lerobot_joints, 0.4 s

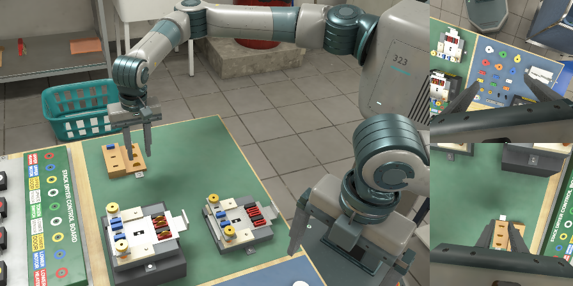R joints 75 67 -76 92 -95 91 -39, 586 -511 90, 0 1 -100, 89 -45 -1, 38. L joints 105 20 -89 76 102 -99 57, 682 92 294, 0 0 -100, 0 100 0, 128. Torso joints 738. Base. Camera 1069 153 845, -58 -48 -66, -67 74 5
{"right_j1.pos": 75.4, "right_j2.pos": 67.1, "right_j3.pos": -75.9, "right_j4.pos": 92.4, "right_j5.pos": -95.3, "right_j6.pos": 90.6, "right_j7.pos": -38.6, "right_grip.pos": 30, "left_j1.pos": 104.8, "left_j2.pos": 20.0, "left_j3.pos": -89.3, "left_j4.pos": 76.1, "left_j5.pos": 102.1, "left_j6.pos": -98.7, "left_j7.pos": 57.2, "left_grip.pos": 100, "t1.pos": 738.0, "forward.pos": 0.0, "left.pos": 0.0, "turn_left.pos": 0.0}

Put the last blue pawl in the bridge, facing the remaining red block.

{"right_j1.pos": 77.0, "right_j2.pos": 69.5, "right_j3.pos": -78.8, "right_j4.pos": 76.5, "right_j5.pos": -94.2, "right_j6.pos": 87.7, "right_j7.pos": -56.5, "right_grip.pos": 30, "left_j1.pos": 104.9, "left_j2.pos": 19.9, "left_j3.pos": -89.3, "left_j4.pos": 75.9, "left_j5.pos": 102.2, "left_j6.pos": -98.9, "left_j7.pos": 57.1, "left_grip.pos": 100, "t1.pos": 736.0, "forward.pos": 0.1, "left.pos": 0.0, "turn_left.pos": 0.0}
